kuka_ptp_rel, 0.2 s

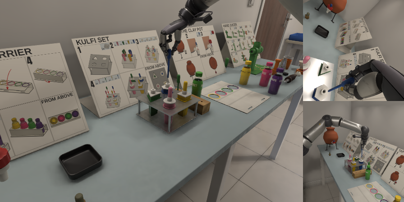R joints 133 7 -58 75 -102 75 83, 524 -413 231, 3 1 -100, 91 40 3, 5, tips 12 29 104, 21 48 106, 5 44 104, -9 36 47. Torso joints 696. Base. Camera 382 286 399, 25 -85 -46, -96 -29 2

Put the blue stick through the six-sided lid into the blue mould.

PTP_REL {A1 -0.85, A2 1.66, A3 0.92, A4 -0.56, A5 0.57, A6 0.56, A7 -0.15}
GRIP(0.0)
